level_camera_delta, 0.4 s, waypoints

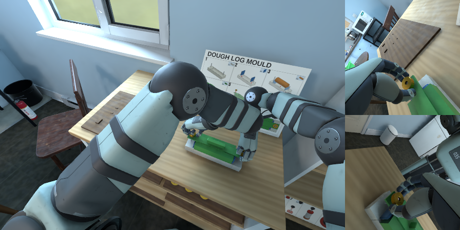R 253 497 276, -1 100 0, -24 0 -97, 28, tips 13 19 104, 20 60 105, 5 58 106, -8 34 55. L 80 493 361, 0 100 2, 91 0 -41, 26, tips 13 -20 105, 20 -58 106, 5 -59 106, -8 -34 55. Base. Head 24 47. Camera 1400, 0 73 68, 100 0 0

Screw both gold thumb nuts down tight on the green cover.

R499500501500500500491t500500500i500494500m500491499r500500500 L499500502500500500480t500494499i500508499m500505499r500500500 B500500500
